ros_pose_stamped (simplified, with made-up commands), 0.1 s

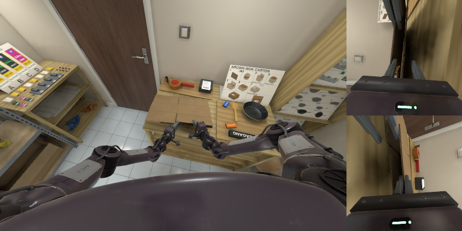R 532 -201 911, 91 16 -38, 40 -11 91, 3. L 538 -83 886, 76 -61 -22, -24 5 -97, 39. Base. Head -6 56. Camera 127 -9 1629, 55 -6 -83, -10 -99 0
right_pose: {position: {x: 0.5324, y: -0.2015, z: 0.9112}, orientation: {x: 0.590, y: 0.586, z: 0.457, w: 0.316}}
right_gripper: {position: 0.0031}
left_pose: {position: {x: 0.5375, y: -0.0830, z: 0.8863}, orientation: {x: -0.376, y: 0.684, z: -0.577, w: 0.242}}
left_gripper: {position: 0.0394}
base: {forward: 0.0000, left: 0.0000, turn_left: 0.000}
head: {pan: -0.103, tilt: 0.978}

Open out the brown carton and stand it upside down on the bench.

right_pose: {position: {x: 0.5304, y: -0.2012, z: 0.9109}, orientation: {x: 0.588, y: 0.588, z: 0.457, w: 0.314}}
right_gripper: {position: 0.0004}
left_pose: {position: {x: 0.5508, y: -0.0937, z: 0.8828}, orientation: {x: -0.377, y: 0.684, z: -0.575, w: 0.242}}
left_gripper: {position: 0.0397}
base: {forward: 0.0000, left: -0.0001, turn_left: 0.000}
head: {pan: -0.105, tilt: 0.977}
